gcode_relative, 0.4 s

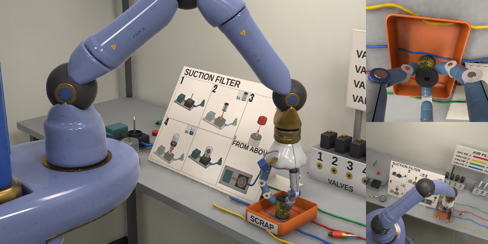R 401 -337 867, 0 0 -100, 42 91 0, 27, tips 0 -22 147, 19 11 146, -19 10 146. Base. Camera -554 -1049 1448, 64 71 -31, 74 -67 -1

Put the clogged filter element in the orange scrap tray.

G91 G1 X0.0 Y0.0 Z0.0 A0.0 B0.0 C0.0 S38.3
M100 (thumb) 0.0 -11.3 1.8
M100 (index) 10.6 6.8 1.9
M100 (middle) -10.9 6.7 2.1
